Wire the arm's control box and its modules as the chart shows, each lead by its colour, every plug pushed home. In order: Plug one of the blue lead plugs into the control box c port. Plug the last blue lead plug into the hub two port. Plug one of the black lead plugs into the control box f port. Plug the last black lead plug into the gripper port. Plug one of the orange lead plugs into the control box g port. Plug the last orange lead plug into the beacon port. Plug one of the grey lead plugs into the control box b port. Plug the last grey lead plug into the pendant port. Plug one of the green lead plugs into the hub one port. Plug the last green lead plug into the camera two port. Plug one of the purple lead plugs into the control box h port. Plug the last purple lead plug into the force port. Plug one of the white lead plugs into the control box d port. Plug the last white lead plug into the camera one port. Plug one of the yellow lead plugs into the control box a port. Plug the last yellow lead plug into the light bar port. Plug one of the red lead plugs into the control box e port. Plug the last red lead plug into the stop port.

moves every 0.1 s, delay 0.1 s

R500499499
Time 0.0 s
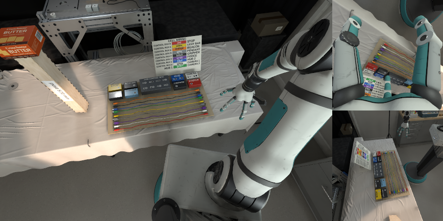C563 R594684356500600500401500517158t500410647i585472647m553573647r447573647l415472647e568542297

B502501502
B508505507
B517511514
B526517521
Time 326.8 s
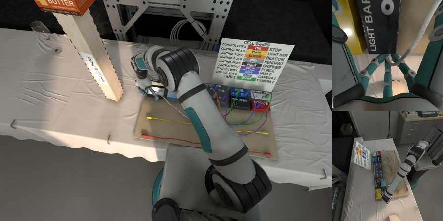C563 R466706393504600500411503455084t500382627i612463629m511509647r490514647l491493645e506582323

hold
hold
R500498499
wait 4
R501489499
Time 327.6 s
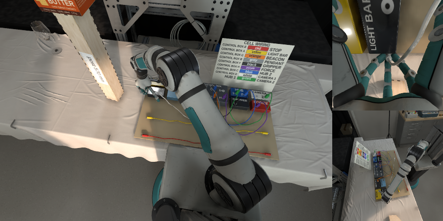C563 R466706393504600500411503455083t500382627i612463629m511509647r491514647l491493645e506582323

R502477499
R505463499500501500500
R509453498500503499500
R514443499500506499500
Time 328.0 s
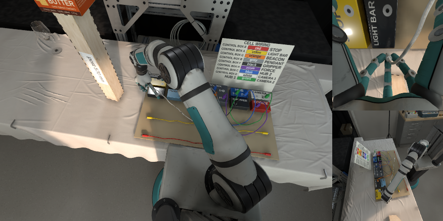C563 R467692393504600500410503457083t500382627i612463629m511509647r491514647l492493645e509573320

R522441499499509499500
R538453499499515499500
R554470499499521498500
R564485499499525498500
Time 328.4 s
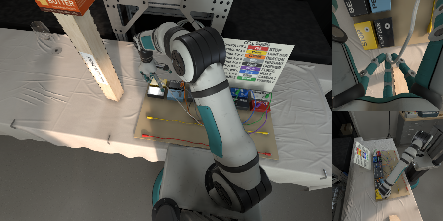C563 R479674393505600499404504473083t500382627i612463629m511509647r491514647l492493645e516562315

R566494499499526498500
R567498499498527498500
R567499499498527498500
R568499499498527498500
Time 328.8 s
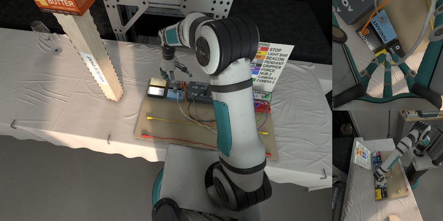C563 R510672393506600494402507517083t500382627i612463629m511509647r491514647l492493645e531554314

R567499499498527498500
R567498500498527498500
R567498500498526498500
R567498499498526498500
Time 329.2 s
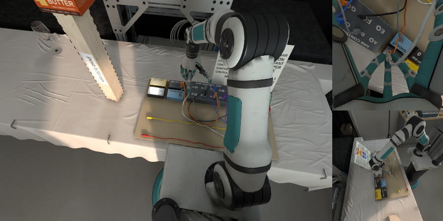C563 R535672393505599490413509549083t500382627i612463629m511509647r491514647l492493645e540553314

R567499499498527499500
R567499500498527499500
R567501500498526499500
R564510500498526500500
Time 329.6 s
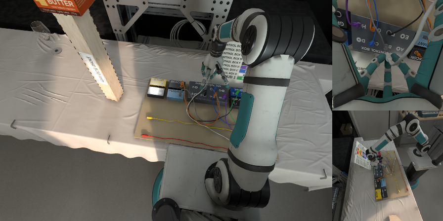C563 R567672393500599485443512581083t500382627i612463629m511509647r491514647l492493645e556555316

R560520499498524500500
R549532499499519500500
R536537500500514500500
R523531500500509499500
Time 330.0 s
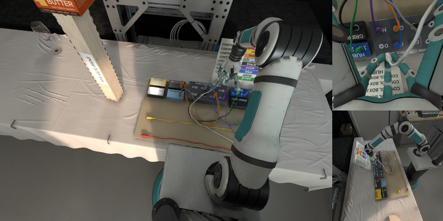C563 R587684393494598483469514594083t500382627i612463629m511509647r491514647l492493645e568565322

R513520499500505499500
R506508499
hold
hold
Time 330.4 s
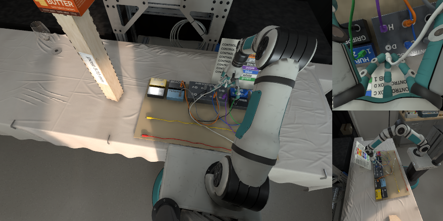C563 R591690393494598483474515595083t500382627i612463629m511509647r491514647l492493645e570568324

hold
hold
hold
hold
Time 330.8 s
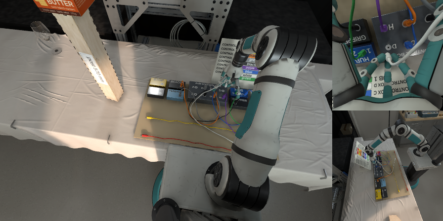C563 R591690393494598483474514595083t500382627i612463629m511509647r491514647l492493645e570568324

hold
hold
hold
hold
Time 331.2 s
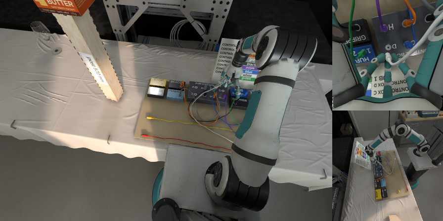C563 R591689393494598484474514595083t500382627i612463629m511509647r491514647l492493645e570568324

hold
hold
hold
hold
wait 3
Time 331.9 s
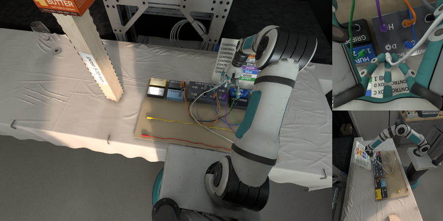C563 R591689393494598484474514595083t500382627i612463629m511509647r491514647l492493645e570568324

hold
hold
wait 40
R500506496501517508500
R500512493501530515500
